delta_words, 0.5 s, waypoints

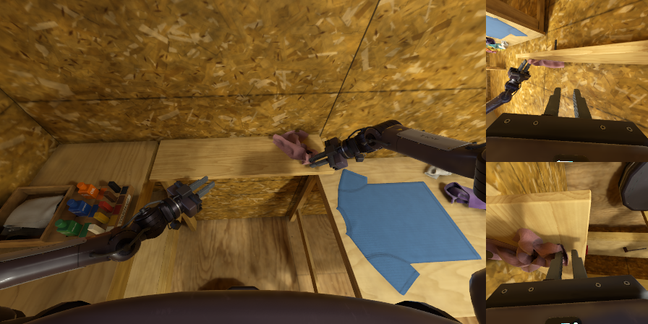R 284 610 478, -63 76 15, -2 19 -98, 16. L -119 551 345, 63 21 75, -76 0 65, 22. Base. Head 0 52. Camera 1636, 0 79 62, 100 0 0

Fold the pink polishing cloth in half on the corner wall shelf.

R left 4 down 4 away 1 tipaway 0 L right 0 B501500500 E500500
